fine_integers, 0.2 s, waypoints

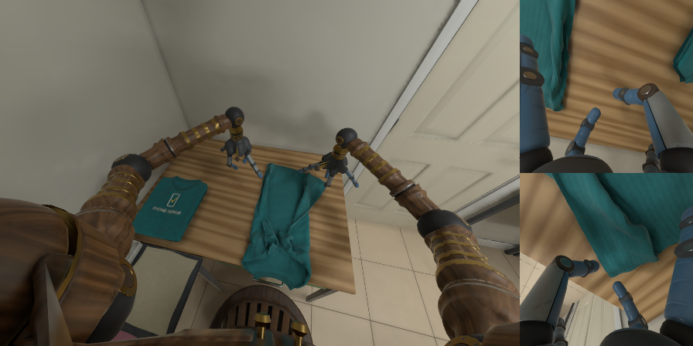R 752 -233 861, -1 0 -100, 99 -16 -1, 44, tips 0 -32 179, 146 0 158, 0 32 179, -146 0 157. L 732 238 918, 0 0 -100, -86 51 0, 40, tips 0 30 179, 145 0 159, 0 -30 179, -145 0 159. Base. Head 11 49. Camera 115 15 1595, 64 12 -76, 18 -98 0
75232,-23271,86131,-23872,-20372,62,4376,0,-3172,17869,14581,4,15755,1,3164,17876,-14565,2,15745,73223,23791,91819,-15494,27318,24,3989,0,2978,17870,14459,-10,15891,8,-2970,17864,-14479,-5,15874,0,0,0,1844,8549

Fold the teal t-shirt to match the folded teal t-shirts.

75868,-22755,84839,-25345,-18568,-46,4362,0,-3141,17864,14566,5,15753,1,3199,17891,-14595,2,15719,73212,23762,91813,-15495,27322,19,3994,0,2934,17831,14639,-10,15701,8,-3007,17879,-14638,-5,15788,-8,-2,0,1844,8549
